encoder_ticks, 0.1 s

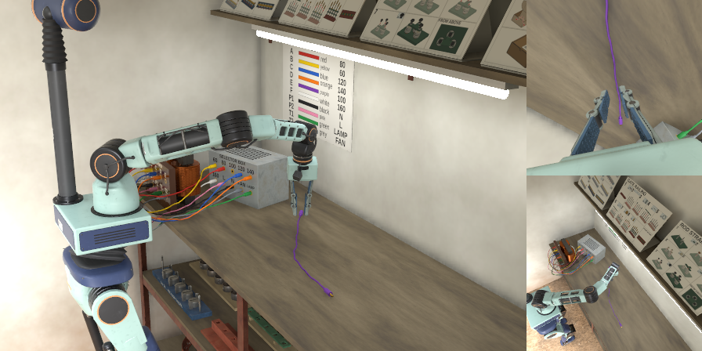R joints 37 72 67 74 -59 66 -36, 654 8 86, 7 16 -99, -90 43 1, 25. Torso joints 423. Base. Camera -509 -1988 966, 43 84 -31, 89 -46 -1
2467,2870,2811,2895,1373,2801,1639,25,423,0,0,2048

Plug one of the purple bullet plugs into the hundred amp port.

2345,2881,2784,2796,1369,2824,1727,25,423,0,0,2048
